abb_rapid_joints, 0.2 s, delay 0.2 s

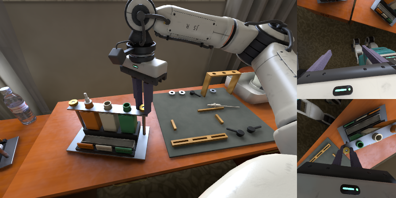R joints 109 48 -88 108 -73 102 -45, 416 -213 152, 0 0 -100, 96 28 0, 26. L joints 6 138 33 100 -32 109 -147, 280 301 366, 0 0 -100, 0 -100 0, 128. Torso joints 209. Base. Head -34 37. Camera 142 -48 432, 66 -44 -61, -56 -83 0
T_ROB_R: MoveAbsJ [108.7,48.5,-87.9,107.5,-72.9,101.6,-45.2], vmax, fine, tool0;
T_ROB_R: g_MoveTo 25.7;
T_ROB_L: MoveAbsJ [6.4,137.6,33.0,99.6,-32.1,109.1,-147.2], vmax, fine, tool0;
T_ROB_L: g_MoveTo 128.0;
Set_torso [209.1];
Set_base [0.0,0.0,0.0];
Set_head [-34.0,37.4];

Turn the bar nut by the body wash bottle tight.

T_ROB_R: MoveAbsJ [110.9,48.7,-90.5,107.5,-72.0,100.3,-23.5], vmax, fine, tool0;
T_ROB_R: g_MoveTo 0.0;
T_ROB_L: MoveAbsJ [6.3,137.7,33.1,99.5,-32.0,109.2,-147.3], vmax, fine, tool0;
Set_head [-33.9,37.3];
